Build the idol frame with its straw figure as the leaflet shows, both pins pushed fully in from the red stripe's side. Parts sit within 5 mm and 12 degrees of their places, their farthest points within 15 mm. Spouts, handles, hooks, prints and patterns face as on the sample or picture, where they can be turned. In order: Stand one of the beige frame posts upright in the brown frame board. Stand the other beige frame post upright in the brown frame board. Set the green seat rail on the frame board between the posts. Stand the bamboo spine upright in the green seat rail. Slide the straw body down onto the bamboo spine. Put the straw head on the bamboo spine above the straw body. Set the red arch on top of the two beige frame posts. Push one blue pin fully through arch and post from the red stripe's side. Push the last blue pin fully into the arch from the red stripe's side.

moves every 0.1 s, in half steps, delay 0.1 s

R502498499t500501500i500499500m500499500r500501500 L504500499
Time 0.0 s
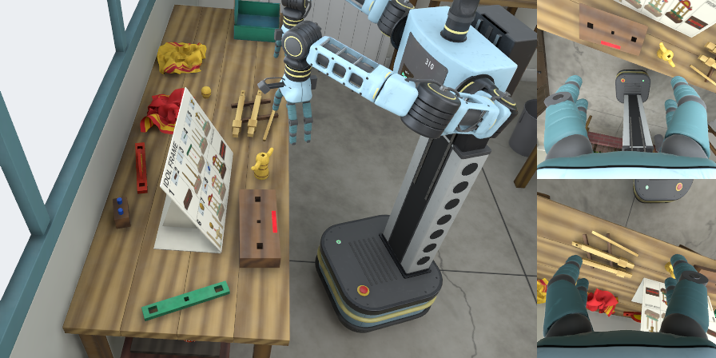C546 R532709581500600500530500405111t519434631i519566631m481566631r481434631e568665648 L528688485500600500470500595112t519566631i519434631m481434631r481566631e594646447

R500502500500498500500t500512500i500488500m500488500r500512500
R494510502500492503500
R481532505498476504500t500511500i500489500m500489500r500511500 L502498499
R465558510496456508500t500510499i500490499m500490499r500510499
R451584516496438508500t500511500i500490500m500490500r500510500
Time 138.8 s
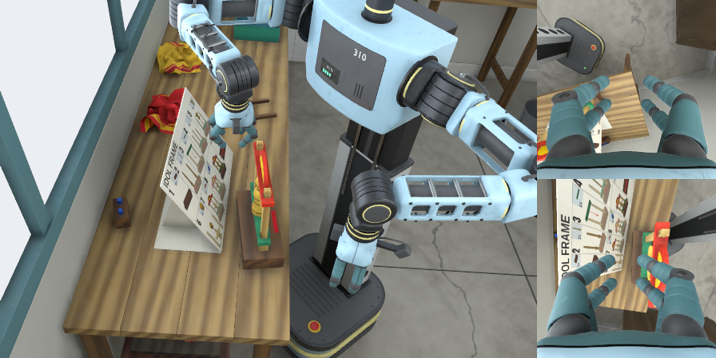C546 R494689468495596528599501514028t519478631i519522631m481522631r481478631e465637523 L554698383499600502468502405044t519530631i519470631m481470631r481530631e629638390

hold
hold
hold
hold
hold
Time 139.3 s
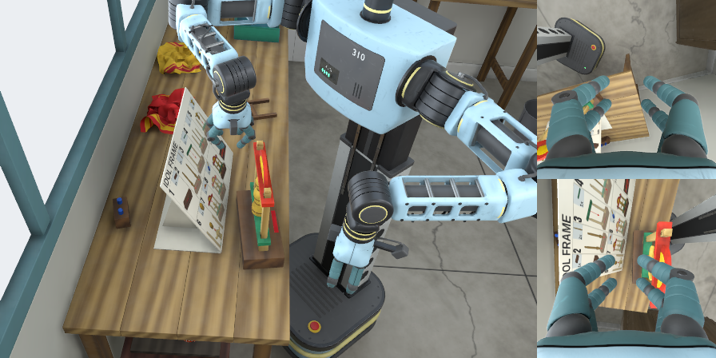C546 R492689468496596528599500513028t519478631i519522631m481522631r481478631e465637523 L552698383500600502468502405044t519530631i519470631m481470631r481530631e629638389

hold
hold
R490496510502502499500
R481490518503508495500e497484515
R455480533513524487500e493466533
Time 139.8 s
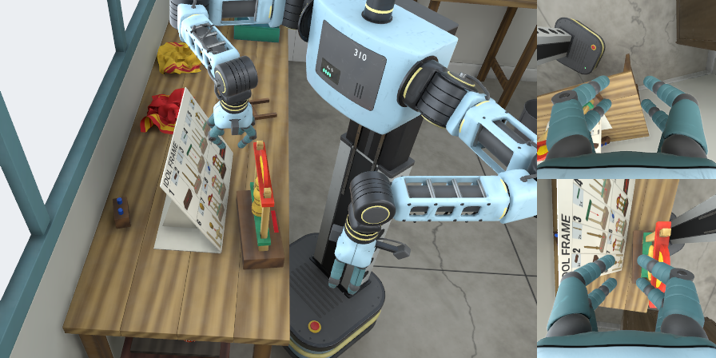C546 R492689468496596529599500513028t519478631i519522631m481522631r481478631e465637523 L552698383500600503468502405044t519530631i519470631m481470631r481530631e628638389

R425472550521542478500e493452549
R395468561527560473500e497444554
R378468565527570473500
R365480559522570482500
R362498554515566493500
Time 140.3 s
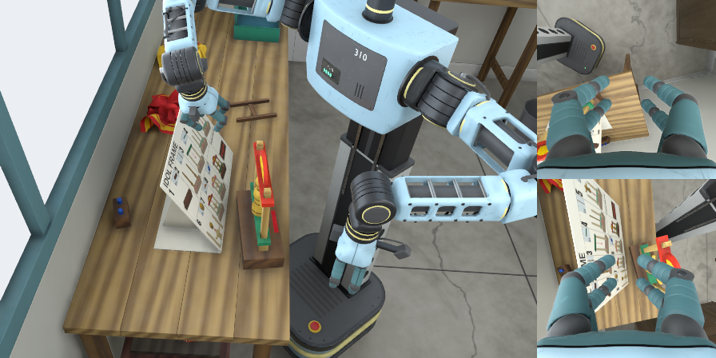C546 R475683478522589540597485479028t519478631i519522631m481522631r481478631e463629533 L552698383500600502468502405044t519530631i519470631m481470631r481530631e629638389

R363528543502556509500
R371558531489544522500
R384586519475532536500e493522539
R398604510465522546500
R410618506454512552500
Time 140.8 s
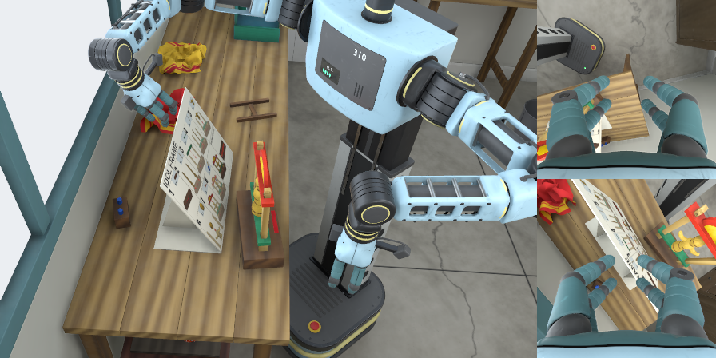C546 R446691486533591526581488442028t519478631i519522631m481522631r481478631e461634541 L552698383500600502468502405044t519530631i519470631m481470631r481530631e629638389

R422626501445506557500
R428632499438502560500
R436634497434498561500e515550596
R442632495434494558500e516550574
R450628492439492552500e516556552
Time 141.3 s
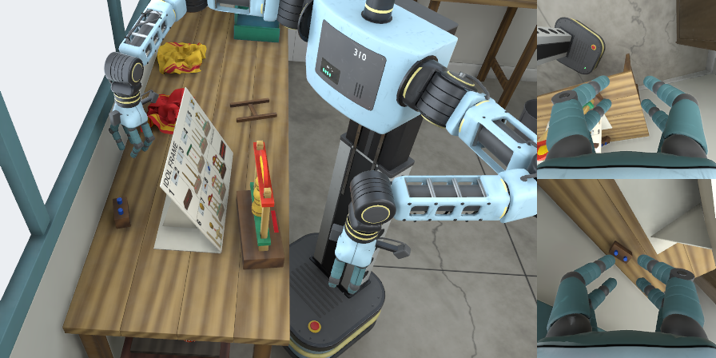C546 R427719485494599487580497440028t519478631i519522631m481522631r481478631e462643559 L552698383500600503468502405044t519530631i519470631m481470631r481530631e629638389

R460616488452492539500e511558520
R469602487463492527500e505556493
R479578486475494517500
R489556486
R496532488494498505500
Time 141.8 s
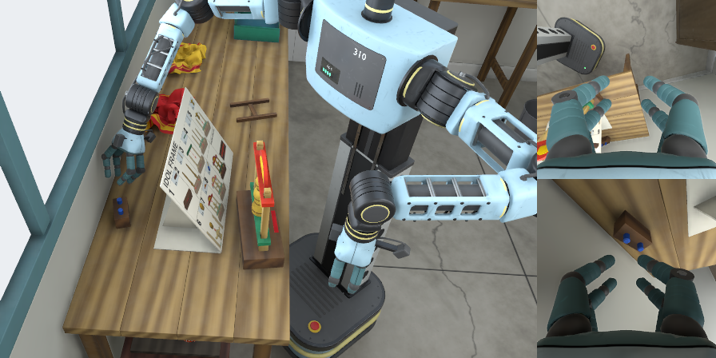C546 R416743483470584455583499444028t519478631i519522631m481522631r481478631e464654563 L552698383500600502468502405044t519530631i519470631m481470631r481530631e629638389

R501516492
R500508497
hold
hold
R503500500
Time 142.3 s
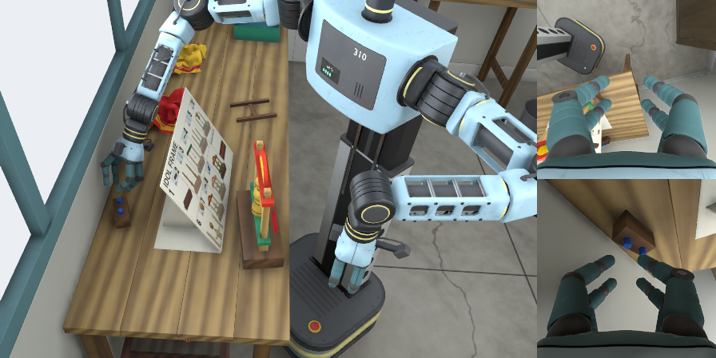C546 R415748481469582452583500445028t519478631i519522631m481522631r481478631e464657560 L552698383500600502468502405044t519530631i519470631m481470631r481530631e629638389

hold
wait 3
R504498499
hold
hold
hold
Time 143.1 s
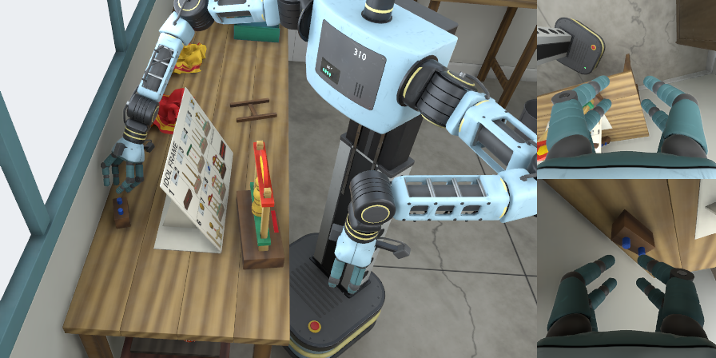C546 R415748481469582452583500445028t519478631i519522631m481522631r481478631e464657560 L552698383500600502468502405044t519530631i519470631m481470631r481530631e629638389

R502504499t500501500r500501500
R499512496498500501500t500509497i500488496m500487496r500513496
R496528488t500503500i500497500m500497500r500503500
R492540483t500512496i500482494m500482494r500517494
R491544482t500499501i500501501m500500501r500499501
R492538486t500497502i500504502m500504502r500496502
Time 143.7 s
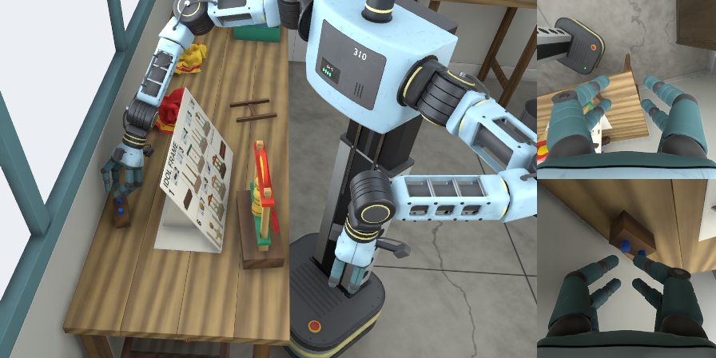C546 R415752479468582452583500445015t519484630i519515629m481515629r481485629e464660556 L552698383500600502468502405044t519530631i519470631m481470631r481530631e629638389

R495526491t500494502m500509503
R496514495t500497501
hold
hold
hold
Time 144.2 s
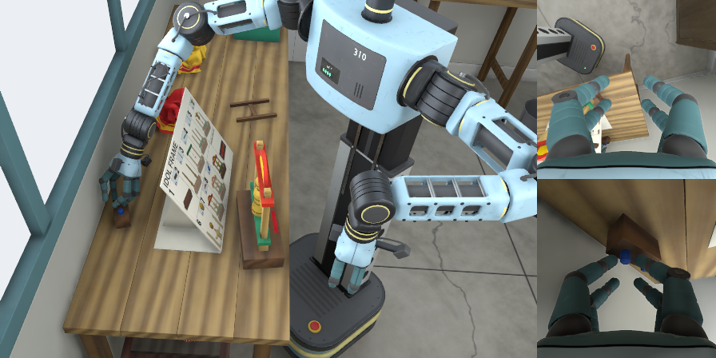C546 R413758476468582452583500445021t519481631i519518631m481518631r481482631e464663551 L552698383500600502468502405044t519530631i519470631m481470631r481530631e629638389

Rt500505500i500495500m500495500r500505500
hold
Rt500505500i500495500r500506500
Rt500505500i500495500m500495500r500506500
Rt500505500i500495500m500495500r500506500
Rt500500499i500499500r500506500
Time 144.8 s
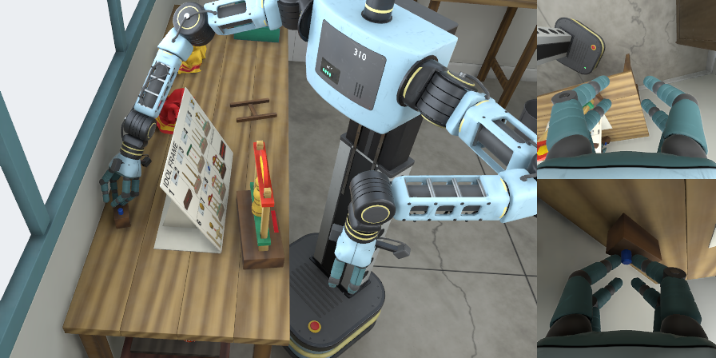C546 R413758476468582452583500445011t519486631i519514631m481514631r481487631e464663551 L552698383500600502468502405044t519530631i519470631m481470631r481530631e629638389

Rt500499499m500495500r500506500
Rm500495500r500505500
Rm500495500
Ri500496499m500499500r500502499
Rt500513495i500479490m500482490r500519489
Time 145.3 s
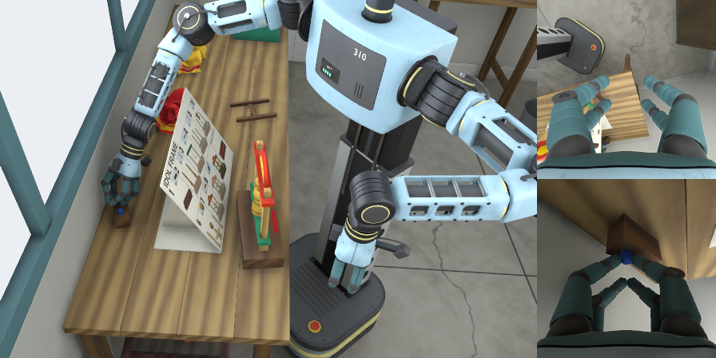C546 R413758476468582452583500445012t519486631i519514632m481508631r481494632e464663551 L552698383500600502468502405044t519530631i519470631m481470631r481530631e629638389

Rt500524488i500464477m500467476r500534475
Rt500531480i500457465m500459463r500541462
Rt500529481m500460465r500540463
hold
Rt500521487i500465470r500540463
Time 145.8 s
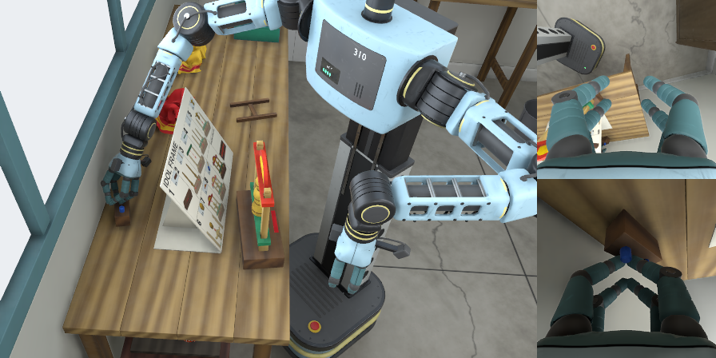C546 R413758476468582452583500445000t519495627i519504628m481506630r481497630e464663551 L552698383500600502468502405044t519530631i519470631m481470631r481530631e629638389

hold
Rt500496505i500501503m500498501r500499501
hold
hold
Rt500503501i500499501
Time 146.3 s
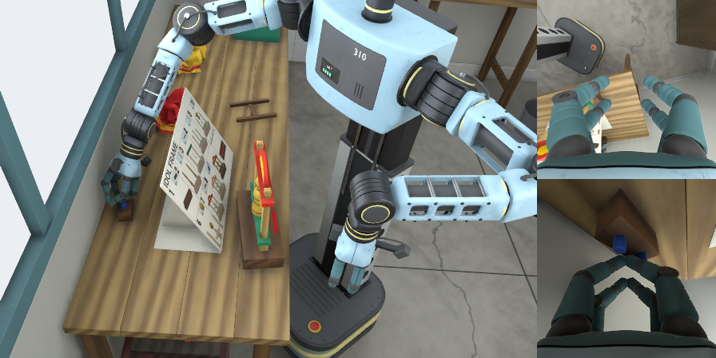C546 R413758476468582452583500445000t519492630i519505630m481507632r481494632e464663551 L552698383500600502468502405044t519530631i519470631m481470631r481530631e629638389

Rt500504499i500498499m500496498r500504498
Rt500514493i500479488m500477487r500523487
Rt500518489i500472482m500471481r500529481
R501490502t500511494i500481490m500480489r500520489
R501482504t500503499i500492497m500491496r500509496
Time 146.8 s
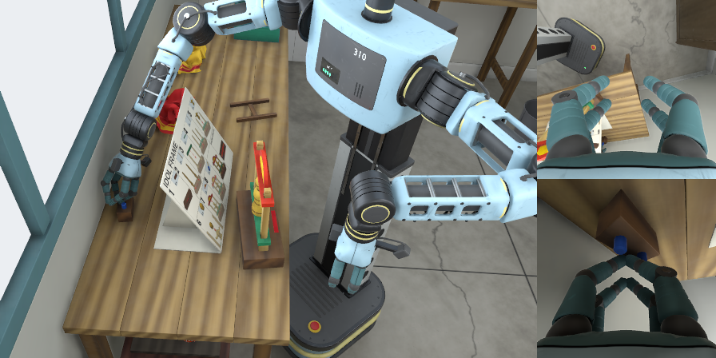C546 R413758476468582452583500445000t519494630i519504631m481505631r481495631e464663551 L552698383500600502468502405044t519530631i519470631m481470631r481530631e629638389

R507474515500498500500t500500499i500496498m500495498r500505498
R511470527500494500500t500500499i500496498m500495497r500505497
R516474536500492500500t500501499i500496498m500495497r500505497
R517484537500492500500i500497498m500495497r500505497
R514494527500494500500
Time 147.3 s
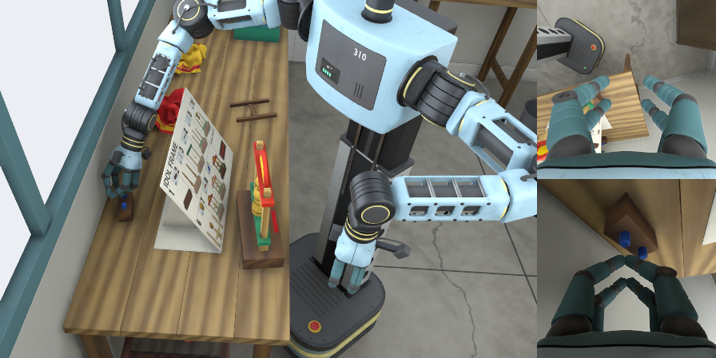C546 R414753480469582451585500447000t519492630i519504631m481506631r481494631e464660557 L552698383500600502468502405044t519530631i519470631m481470631r481530631e629638389

hold
Rr500504498
Rm500496498
R503498503
hold
